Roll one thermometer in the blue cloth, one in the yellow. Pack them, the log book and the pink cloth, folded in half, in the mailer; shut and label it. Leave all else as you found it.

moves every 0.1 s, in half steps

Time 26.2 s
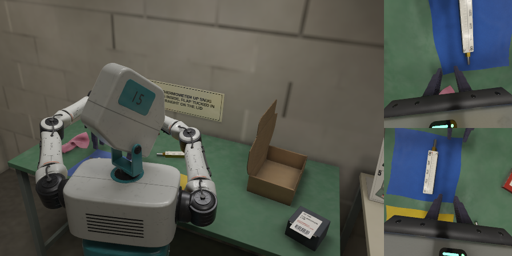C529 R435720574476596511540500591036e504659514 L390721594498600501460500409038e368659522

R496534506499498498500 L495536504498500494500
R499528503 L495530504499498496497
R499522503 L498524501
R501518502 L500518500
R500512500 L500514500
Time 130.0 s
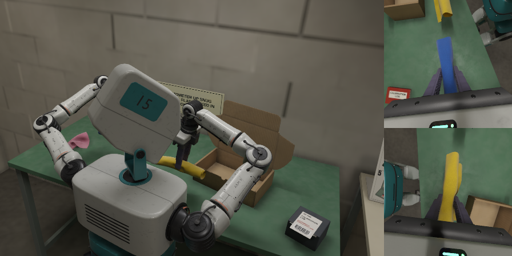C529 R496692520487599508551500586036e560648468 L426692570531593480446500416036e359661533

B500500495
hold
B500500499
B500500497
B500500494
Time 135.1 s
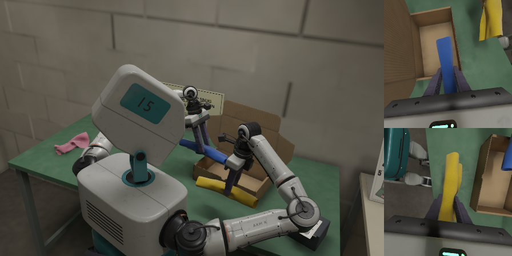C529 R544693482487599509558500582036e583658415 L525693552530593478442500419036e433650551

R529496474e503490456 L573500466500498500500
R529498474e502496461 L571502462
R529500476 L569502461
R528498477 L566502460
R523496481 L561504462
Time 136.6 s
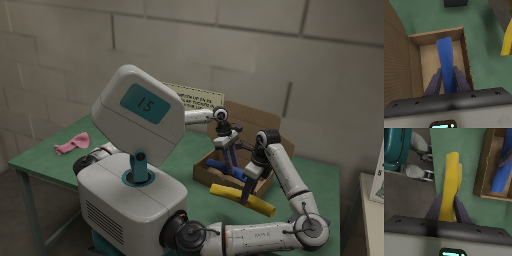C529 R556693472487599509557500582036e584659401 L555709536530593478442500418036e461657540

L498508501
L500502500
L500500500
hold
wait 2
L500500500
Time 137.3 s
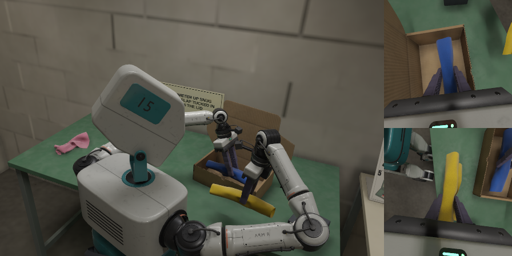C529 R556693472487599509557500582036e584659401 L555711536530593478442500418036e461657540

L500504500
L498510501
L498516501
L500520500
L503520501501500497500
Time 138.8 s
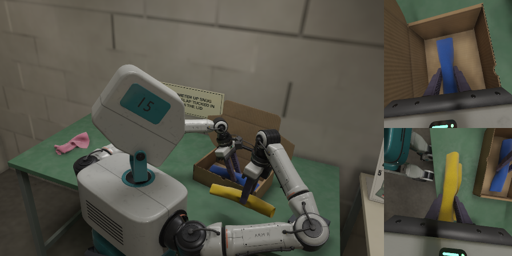C529 R556693472487599509557500582036e584659401 L561723544537592487443512419036e462664540

L512504519506498493500
L511504517505498496500
L509504512504500499500
L504502505
L501500502
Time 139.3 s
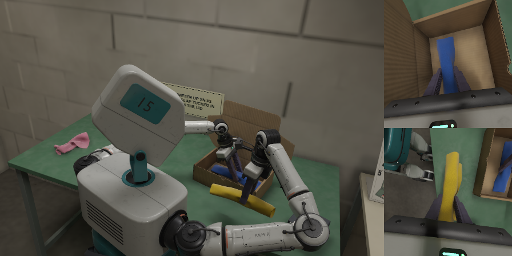C529 R556693472487599509557500582036e584659401 L564725548540591491443517419036e463665540

hold
L500500500
hold
L500502500502500499518
hold
L500500500500500500500
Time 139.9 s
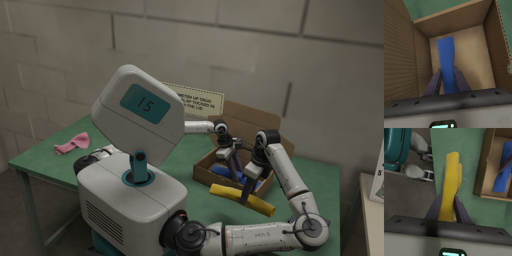C529 R556693472487599509557500582036e584659401 L564725548540591492443518419037e463665540

hold
L500500500
hold
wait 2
L499496498
L497488499
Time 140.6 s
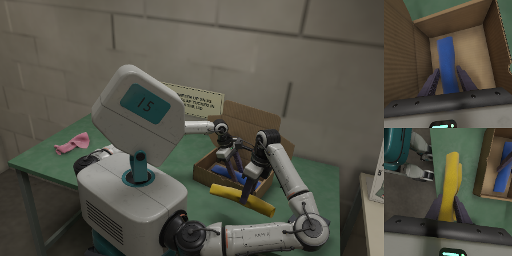C529 R556693472487599509557500582036e584659401 L564725548540591492443517419054e463665540

L497480499
L497472499
L495464498
L495456498
L492448497
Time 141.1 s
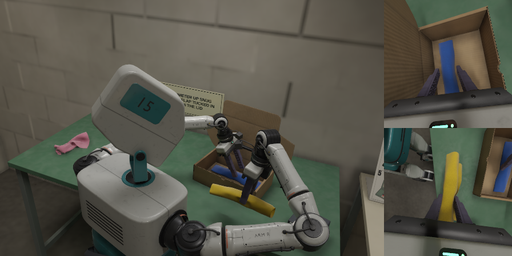C529 R556693472487599509557500582036e584659401 L563716548540591492443517419054e462661540

L492444497
R499498503 L487448499500498500500
R500498504 L479452501498496501500e482466503
R499498509 L467460508498496501500e473470512
R499498513 L457468512496494501503
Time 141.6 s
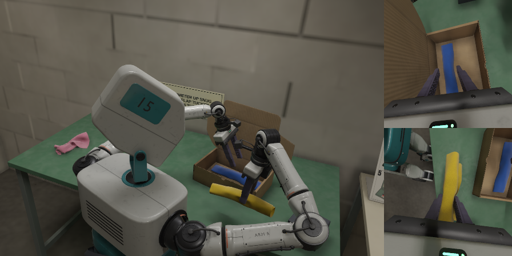C529 R556693473487599509557500582036e584658402 L558703548540591492445517418054e458653541

R499498520 L444478517496490501500
R500500522 L434484523496488501505
R498500524 L423492529495486504500
R498498529 L418498531493486505500
R499498530 L415500530493486503500
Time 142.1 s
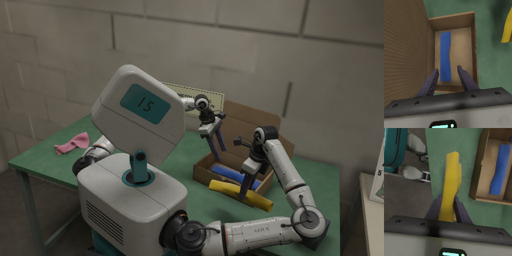C529 R556693479487599509557500582036e584658408 L539699554539592493455513412059e439650549

R498498529 L415500530493484503504
R500498528 L415498530493484505500
R500498528 L415498530493486505500
R498500529 L416498532493486503500e424500507
R498500529502500499500 L414498532494484502505
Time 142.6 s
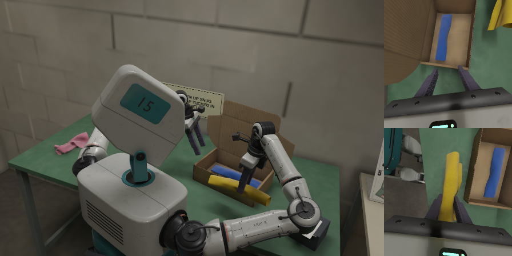C529 R556693486487599509557500582036e583657415 L518699562539592493467507406063e417651554

R498498529 L416498532495484504500
R499498530 L418500533493484505504
R498500535 L423502540494482502500
R497500537 L425502545496480501505
R497500537 L430504552496478501500
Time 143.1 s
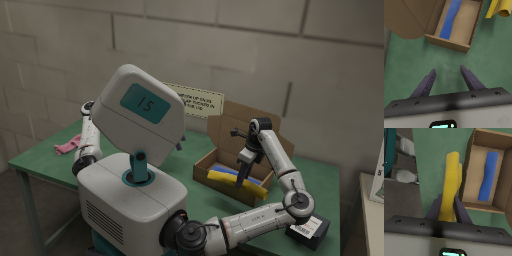C529 R555693496487599509557500582036e581656423 L494699573538592496485501401077e398654553

R496500540 L434506557498478501506
R495500544 L439510564499474498500e458508490
R496500546 L443510569499472498506
R497502548 L444508572501472497500
R495502549 L444510572502472499506
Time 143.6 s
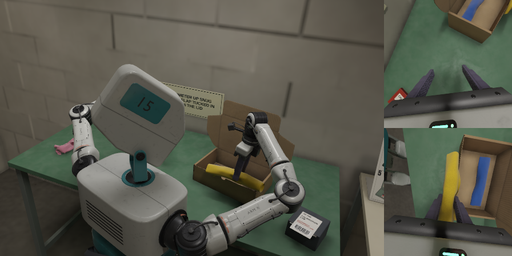C529 R554694508487599509557500582036e577655434 L477701591540592504510500400089e387657551

R495500549 L444512572501472497500
R495500549 L444512572501472497506
R494500547 L444510572501472497500
R494502547 L444510572501472497505
R495504544 L447510569501472497500
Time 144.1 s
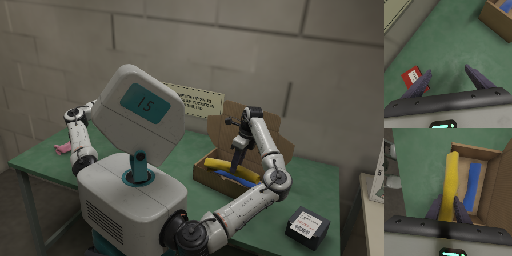C529 R553695520487599509557500582036e570654446 L463704609540591514533500406106e382661549

R497508537 L450512566502474499503
R498514529 L457512561502476499500e503496501
R498520522 L462512557502478499500
R497524516 L467512553502480499500
R499530509 L471516547500482500500
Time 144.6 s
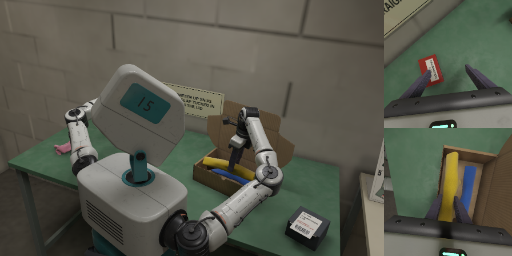C529 R552700529488599509557500582036e566656452 L450708627537590524555500417109e383661550

R500534504 L475516546500484500500
R500534500 L478514543503486501500
R500532500 L478514538503486501500
R500528500 L481512535500488500500
R500524500 L485510529500490500500
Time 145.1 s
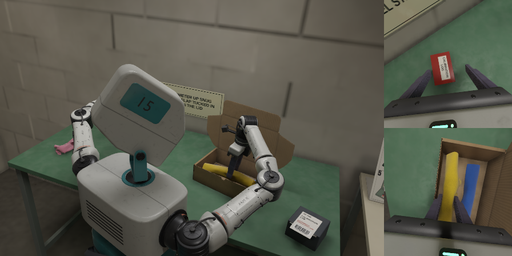C529 R552709530488599509557499582036e568660451 L444712638533590528566499425109e389662552

R500518500 L489508521502492499500
R499512498 L491506516502494499500
R499508498 L492504512500496500500
hold
hold
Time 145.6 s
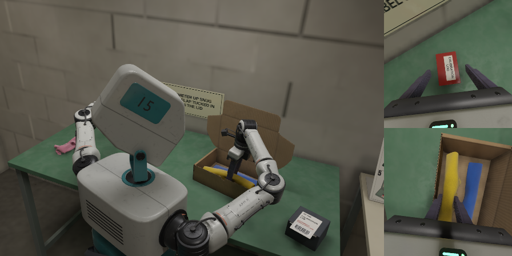C529 R552713530488599509557500582036e569662451 L441713642532590530569499428109e391663553

hold
hold
R500500500 L501502502
R500502500 L501506504
R500508500 L505512507
R500514500 L507514508
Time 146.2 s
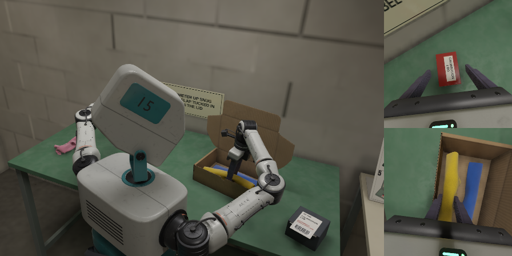C529 R552713530488599509557500582036e569663451 L442714643532590530569500428109e392663553

R500516500 L505518509
R500518500 L506522511
R501518502 L506522511
R501518502 L505522509
R503514503 L503518507
